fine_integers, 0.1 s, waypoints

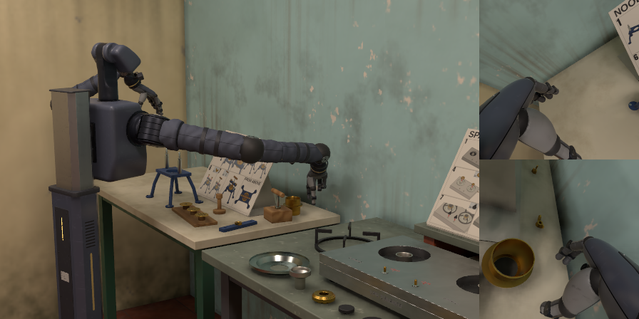R 614 -491 817, 0 0 -100, 74 67 0, 71, tips 15 3 125, 24 90 126, 6 90 125, -10 40 66, -21 39 59. L 480 280 1094, 0 0 -100, -98 17 0, 96, tips 15 12 123, 21 -106 124, 4 -106 125, -13 -107 122, -28 -104 102. Base. Camera -1532 -2046 1482, 73 66 -19, 67 -75 -1
61362,-49138,81675,12666,28707,-24,7140,1509,332,12479,2361,8977,12560,595,8969,12535,-1005,4006,6623,-2099,3900,5934,47980,28017,109377,20165,-24065,-37,9600,1509,1200,12308,2108,-10565,12424,399,-10619,12530,-1252,-10690,12154,-2812,-10438,10222,0,0,0

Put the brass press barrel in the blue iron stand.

60436,-48386,81845,12707,28755,49,6997,1525,333,12483,2359,8996,12559,598,8902,12534,-1023,3999,6584,-2064,3900,5916,47995,27954,109382,20164,-24067,-37,9600,1509,1201,12308,2107,-10565,12424,399,-10619,12530,-1252,-10690,12154,-2812,-10438,10222,0,0,3
